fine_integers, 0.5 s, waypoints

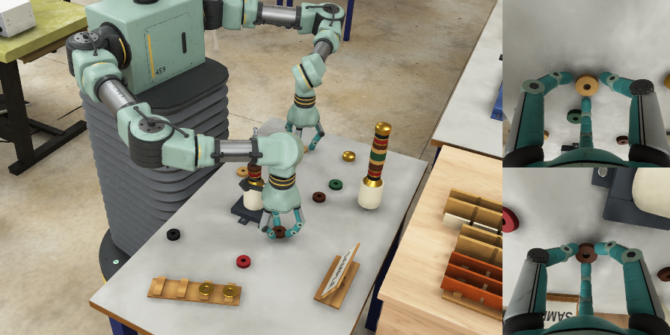R 600 -130 22, 0 0 -100, 17 99 0, 28, tips 0 -22 146, 19 11 145, -19 11 145. L 429 198 15, 0 0 -100, 64 76 0, 49, tips 0 32 147, 28 -16 146, -28 -16 147. Base. Camera 1112 -852 888, -51 61 -61, 76 65 1
59962,-13037,2206,2656,31299,27,2812,0,-2182,14566,1930,1120,14547,-1924,1078,14546,42908,19750,1546,10777,29487,-68,4895,0,3249,14689,2801,-1603,14643,-2823,-1643,14658,0,0,0

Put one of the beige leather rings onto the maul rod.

58754,-10871,13917,2660,31298,47,1344,0,-886,14067,324,122,13747,-226,172,13747,42863,19773,1524,10776,29485,-56,4914,0,3245,14694,2806,-1619,14637,-2828,-1659,14651,1,3,0
